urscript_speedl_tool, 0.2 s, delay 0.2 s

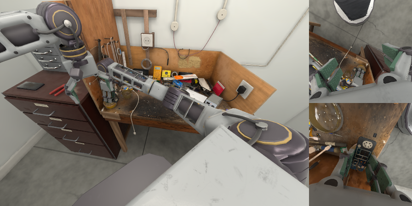R -303 506 569, -21 98 4, -17 1 -99, 43. L -233 282 338, 0 100 0, -81 0 -58, 112. Camera 1343, 0 70 71, 100 0 0

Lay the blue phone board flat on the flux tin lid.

speedl(in_tool([-0.003, -0.002, 0.000, 0.00, 0.00, 0.00]), a=5) # right
rq_move(117) # right
speedl(in_tool([0.000, 0.000, 0.000, 0.00, 0.00, 0.00]), a=5) # left
rq_move(0) # left
